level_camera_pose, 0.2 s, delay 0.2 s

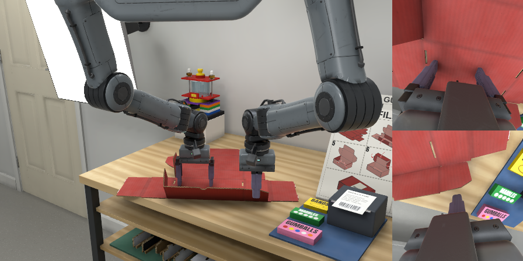R 157 521 1060, 0 100 0, 99 0 -11, 0. L -15 573 1257, 0 100 1, 99 0 -11, 93. Base. Camera 588, -1 30 95, 100 2 0
R539630515500600500599500489000 L496643564500600501599500489093 B500500500

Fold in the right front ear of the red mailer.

R540642521500600500599500489000 L495647562500600500599500489094
